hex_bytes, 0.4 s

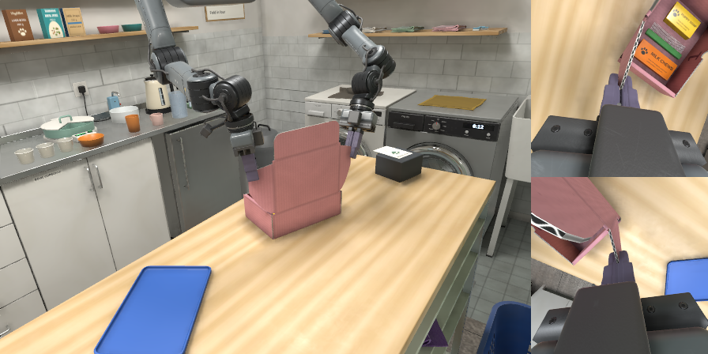R -53 370 859, 15 99 1, -1 1 -100, 2. L 224 387 1019, -28 87 -40, -83 -1 55, 6. Base. Camera 559, -2 40 92, 100 6 0

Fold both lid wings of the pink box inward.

80173B81373D83EB33FFF8048F58109F583951DFFF800800800
